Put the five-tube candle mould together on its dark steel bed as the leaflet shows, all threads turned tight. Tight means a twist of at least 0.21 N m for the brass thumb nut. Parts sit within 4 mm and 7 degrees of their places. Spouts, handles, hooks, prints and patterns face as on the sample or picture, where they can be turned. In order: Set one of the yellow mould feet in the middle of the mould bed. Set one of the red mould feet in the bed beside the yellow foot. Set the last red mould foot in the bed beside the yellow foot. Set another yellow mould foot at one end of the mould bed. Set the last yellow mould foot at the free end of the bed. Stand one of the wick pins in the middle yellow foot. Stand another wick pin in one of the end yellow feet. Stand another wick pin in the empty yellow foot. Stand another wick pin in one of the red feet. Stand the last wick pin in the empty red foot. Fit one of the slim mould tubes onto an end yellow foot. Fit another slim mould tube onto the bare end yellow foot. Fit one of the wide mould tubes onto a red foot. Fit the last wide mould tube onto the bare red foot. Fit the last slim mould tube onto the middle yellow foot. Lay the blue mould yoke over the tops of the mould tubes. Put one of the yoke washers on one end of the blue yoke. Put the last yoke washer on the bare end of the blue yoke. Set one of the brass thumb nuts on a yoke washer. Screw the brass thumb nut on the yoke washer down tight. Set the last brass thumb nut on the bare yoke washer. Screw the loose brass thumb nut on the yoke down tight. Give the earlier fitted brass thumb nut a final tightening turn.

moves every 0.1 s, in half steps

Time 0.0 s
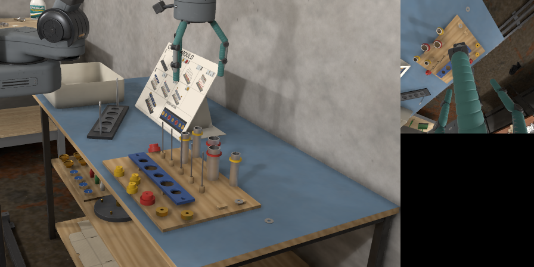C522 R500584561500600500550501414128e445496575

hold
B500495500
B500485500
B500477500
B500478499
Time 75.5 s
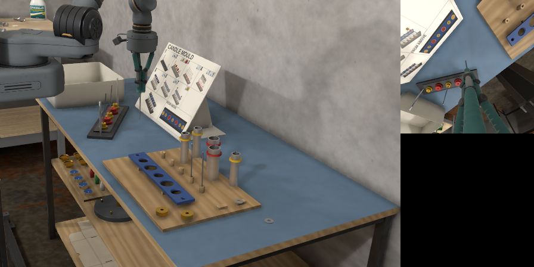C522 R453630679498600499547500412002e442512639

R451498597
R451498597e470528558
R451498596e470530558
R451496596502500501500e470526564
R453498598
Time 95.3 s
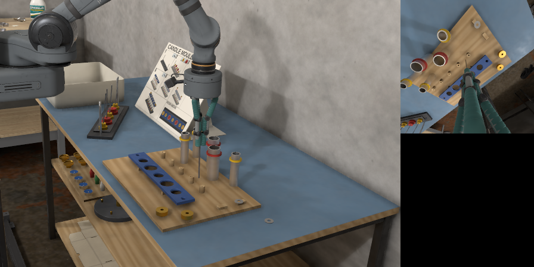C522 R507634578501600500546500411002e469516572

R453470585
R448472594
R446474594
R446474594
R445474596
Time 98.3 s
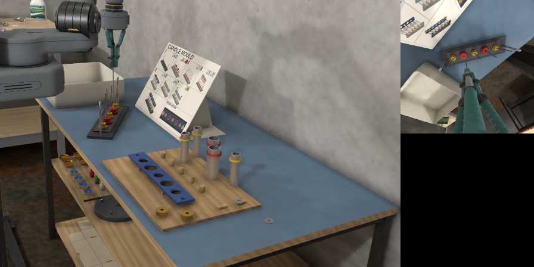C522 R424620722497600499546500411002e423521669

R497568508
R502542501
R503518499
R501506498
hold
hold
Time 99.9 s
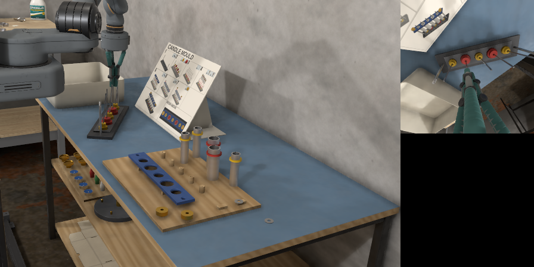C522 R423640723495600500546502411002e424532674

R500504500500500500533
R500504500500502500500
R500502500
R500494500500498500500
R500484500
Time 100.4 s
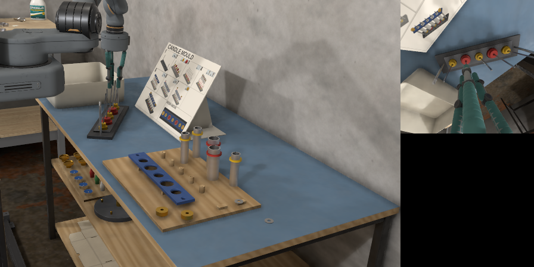C522 R423640723496600500546502411028e424531674

R500472500
R503458497
R509450491
R529458470
R549474449
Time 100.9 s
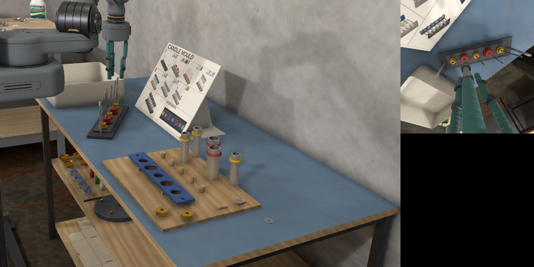C522 R426630720496600500547502412039e426524669

R565488431
R573496419
R575502415498500499500
R575504415499500497500
R576508418e543492440
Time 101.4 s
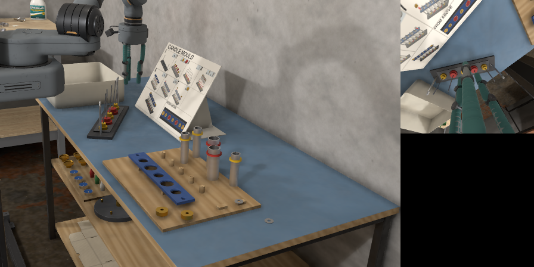C522 R445628699496600501547502412039e437517653

R576508416
R576510416498500499500
R576510418499500497500
R576510418
R576508416499500497500
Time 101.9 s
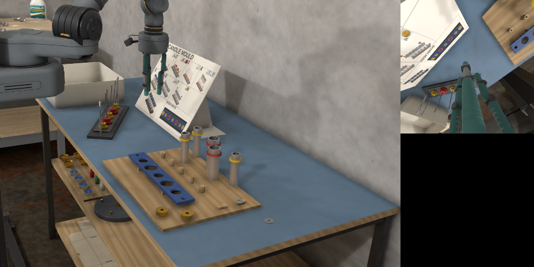C522 R466631677498600501547502412039e449516638

R576508416
R576508416
R576510416499500497500
R576510418
R574512417
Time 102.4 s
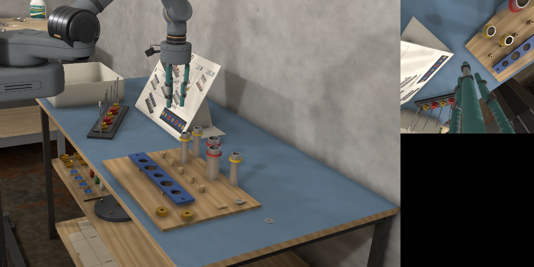C522 R487633654499600500547501412039e460516623

R576512418499500497500
R570514422
R563516432
R544518451
R526514473
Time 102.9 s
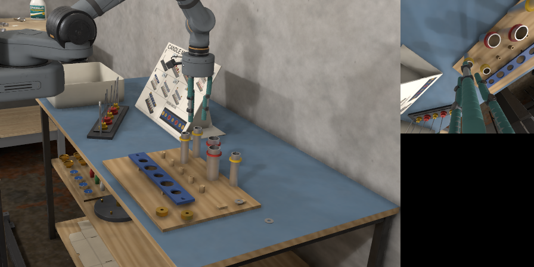C522 R504638635499600500547501412039e471520612

R510508489
hold
hold
hold
hold
hold
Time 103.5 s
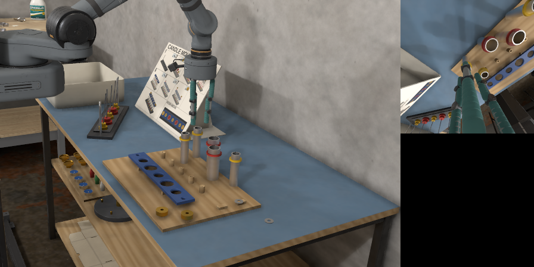C522 R506639633500600500547500412039e472521611

R499500502
hold
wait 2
R502508501e501508498
R502518501e503514499
R500526500e508522503
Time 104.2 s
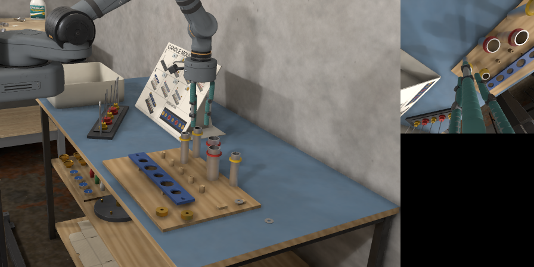C522 R506640634500600500547500412039e472523611

R500530500
R500528500
R500520500
R500510500
hold
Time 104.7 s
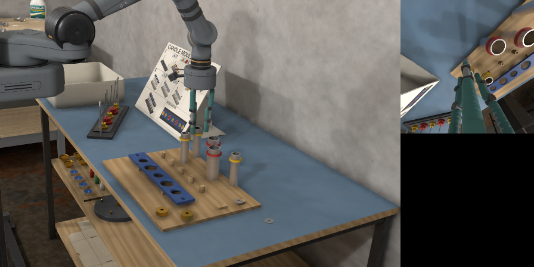C522 R506646634500600500547500412039e474527612

hold
R500500500500500500480
R500500500500502500500
hold
R500500500500500500500
hold
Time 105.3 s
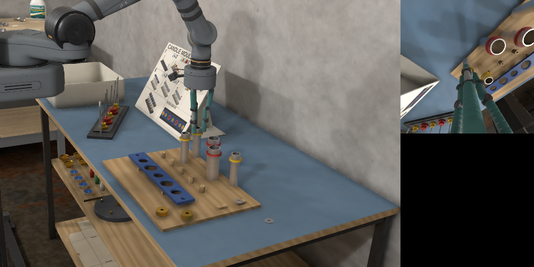C522 R506646634500600500546500411025e474527612

R500498500500498500500
R500490500500498500491
R495482503
R477472511
R458464524
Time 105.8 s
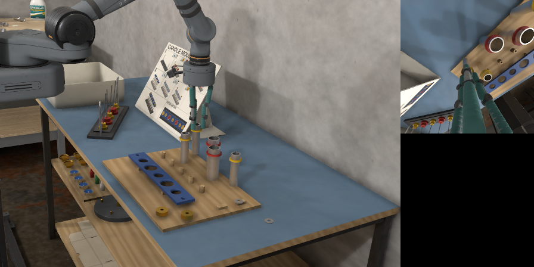C522 R504643635500600500547500412024e472524612

R437460536
R422458546
R414458549
R412458551
R412460551
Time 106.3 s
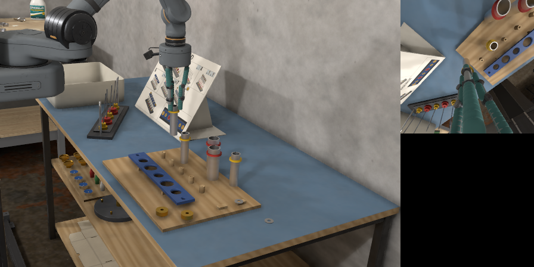C522 R483631646501600500547500412024e457512618

R412462551
R412462551
R412462551
R413462551
R413462551
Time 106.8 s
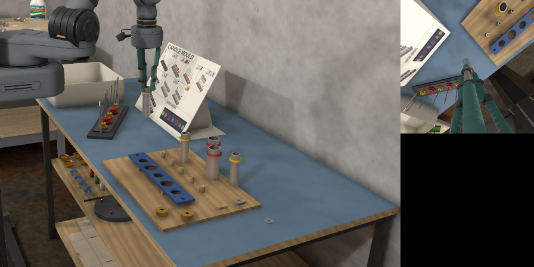C522 R459621660501600500547500412024e441504623

R414462549
R412462551501500503500
R412464551
R413466551
R418470549
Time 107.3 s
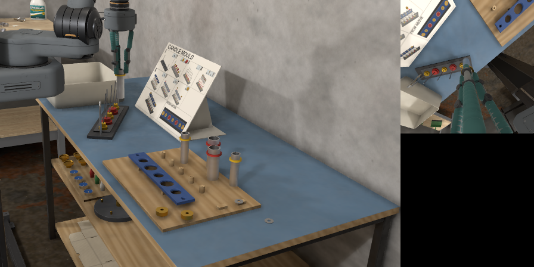C522 R436611674500600500547500412024e429499628

R427476543
R448488531
R468496519
R485502508
hold
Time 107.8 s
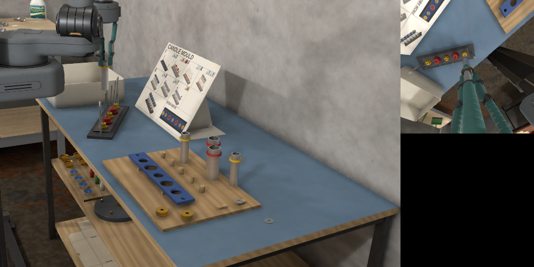C522 R423608681500600500547500412024e423499632

R500500500
hold
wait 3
R501500498
hold
hold
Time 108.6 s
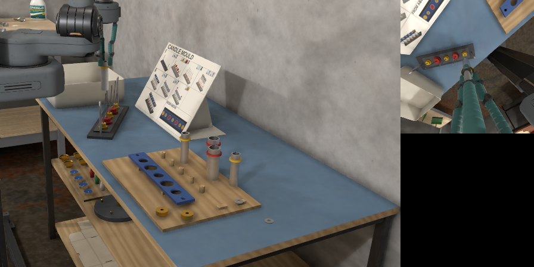C522 R423608681500600500547500412024e423499632

hold
R502512501
R503528499e503514505
R500544500502500501500
R496558499
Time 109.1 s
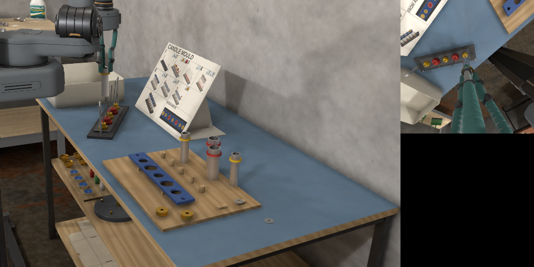C522 R423615681499600500547501412024e424502634

R492572499
R489582501
R491582501
R496576501
R500554500
